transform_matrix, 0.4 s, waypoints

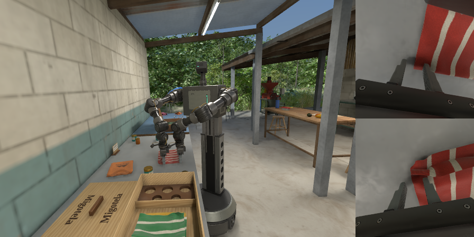R 514 -114 22, -3 -3 -100, -75 -66 4, 37. L 429 -17 23, -3 -2 -100, -75 -66 4, 37. Base. Camera 1416 734 602, -78 -60 -19, -60 80 -5
right matrix: 0.663 -0.749 -0.027 0.514 -0.749 -0.662 -0.026 -0.114 0.001 0.037 -0.999 0.022; gripper: 0.037
left matrix: 0.658 -0.752 -0.026 0.429 -0.753 -0.658 -0.025 -0.017 0.001 0.036 -0.999 0.023; gripper: 0.037
base: 0.000 0.000 0.000

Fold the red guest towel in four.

right matrix: 0.659 -0.752 -0.029 0.514 -0.752 -0.658 -0.026 -0.114 0.001 0.039 -0.999 0.015
left matrix: 0.658 -0.752 -0.025 0.429 -0.753 -0.658 -0.025 -0.015 0.002 0.035 -0.999 0.014
